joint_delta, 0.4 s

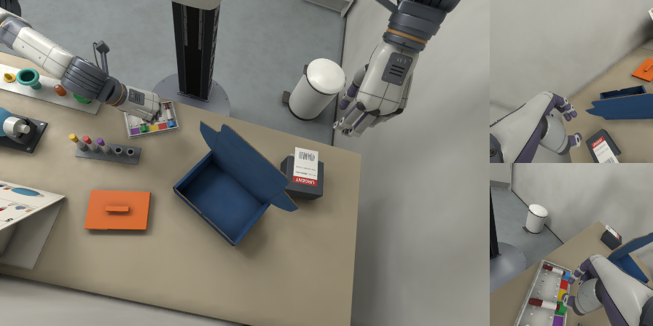R joints 54 31 -70 107 85 -71 -39, 398 -5 874, -5 -3 -100, -26 96 -2, 10, tips 15 29 124, 15 65 126, 7 43 74, -10 40 66, -22 39 60. L joints 11 106 14 111 99 -73 25, 459 424 1215, 0 0 -100, -100 0 0, 30, tips 15 -24 124, 24 -69 125, 7 -70 125, -10 -40 66, -21 -39 60. Torso joints 710. Camera 745 222 1612, -34 10 -93, -20 96 18

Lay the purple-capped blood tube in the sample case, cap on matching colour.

R481579490613308594576500t500500500i500500500m500500500r500500500l500500500 L500499499501498500501500t500500499i500501500m500500500r500500500l500500499 T501
